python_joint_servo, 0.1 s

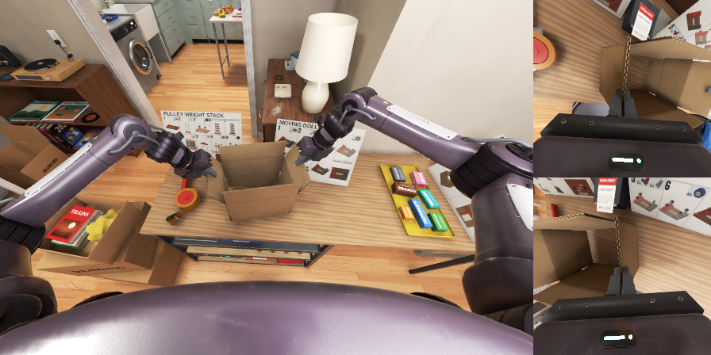R joints 79 40 -83 80 -70 7 -63, 575 -125 291, 7 40 -91, 23 -90 -38, 3. L joints 48 56 -48 103 -74 -11 -45, 518 199 290, 24 -37 -90, 16 -90 42, 3. Torso joints 860. Base. Head 0 54. Camera 132 1 811, 58 0 -81, 0 -100 0
right.servo_j([1.374, 0.689, -1.443, 1.395, -1.219, 0.121, -1.095])
right.gripper.move(0.003)
left.servo_j([0.846, 0.986, -0.839, 1.794, -1.299, -0.184, -0.779])
left.gripper.move(0.003)
torso.move(0.860)
base.move(0.000, 0.000, 0.000)
head.move(0.002, 0.944)

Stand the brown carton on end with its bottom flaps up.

right.servo_j([1.417, 0.585, -1.526, 1.219, -1.237, 0.223, -1.146])
right.gripper.move(0.001)
left.servo_j([0.935, 0.963, -0.952, 1.703, -1.292, -0.114, -0.758])
left.gripper.move(0.000)
torso.move(0.859)
head.move(-0.001, 0.943)
